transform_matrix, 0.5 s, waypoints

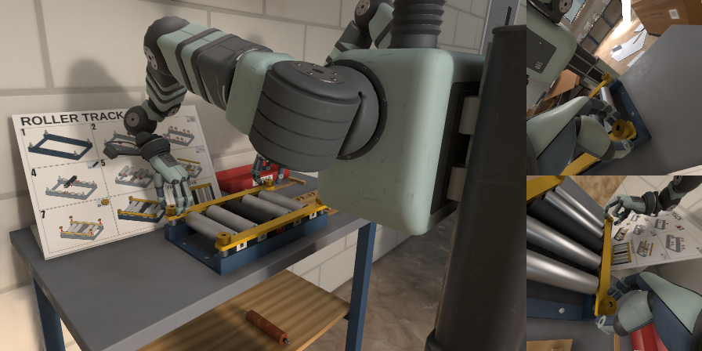R 474 -156 73, -1 0 -100, 54 84 0, 36, tips 13 15 104, 20 64 105, 5 64 105, -9 34 55. L 478 144 74, -1 0 -100, 98 21 -1, 36, tips 13 -15 104, 20 -65 105, 5 -63 105, -8 -34 53. Base. Camera -173 524 375, 67 -68 -29, -71 -71 2
right matrix: -0.843 0.539 -0.011 0.474 0.539 0.843 0.002 -0.156 0.011 -0.004 -1.000 0.073; gripper: 0.036; thumb: 0.013 0.015 0.104; index: 0.020 0.064 0.105; middle: 0.005 0.064 0.105; ring: -0.009 0.034 0.055
left matrix: -0.206 0.978 -0.009 0.478 0.978 0.206 -0.001 0.144 0.001 -0.009 -1.000 0.074; gripper: 0.036; thumb: 0.013 -0.015 0.104; index: 0.020 -0.065 0.105; middle: 0.005 -0.063 0.105; ring: -0.008 -0.034 0.053
base: 0.000 0.000 0.000

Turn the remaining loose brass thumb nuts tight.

right matrix: -0.841 0.540 -0.010 0.473 0.540 0.841 0.003 -0.157 0.010 -0.003 -1.000 0.073; gripper: 0.037; thumb: 0.012 0.014 0.105; index: 0.020 0.064 0.106
left matrix: -0.241 0.970 -0.010 0.477 0.970 0.241 -0.002 0.143 0.000 -0.010 -1.000 0.075; gripper: 0.037; thumb: 0.012 -0.015 0.104; index: 0.020 -0.063 0.105; middle: 0.005 -0.064 0.105; ring: -0.008 -0.034 0.054
